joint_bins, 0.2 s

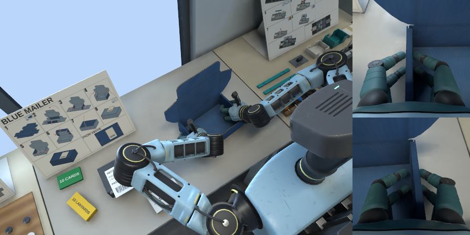R joints 84 44 -112 131 -158 80 11, 465 -116 809, 72 0 -69, 2 -100 2, 19, tips 19 -14 129, 19 20 130, -19 22 129, -19 -12 126. L joints 99 31 -123 131 -145 82 28, 446 106 810, 68 8 -73, 9 -100 -2, 13, tips 19 11 129, 19 -18 130, -19 -18 129, -19 16 129. Torso joints 603. Base. Camera 22 344 1752, 48 -22 -85, -51 -86 -6

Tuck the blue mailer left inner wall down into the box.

154 154 151 140 198 112 101 66 128 127 128 128 127 128 128 130 128 128 125 130 151 147 151 141 180 118 109 44 128 133 129 128 129 129 128 127 129 128 130 129 129 128 128 128
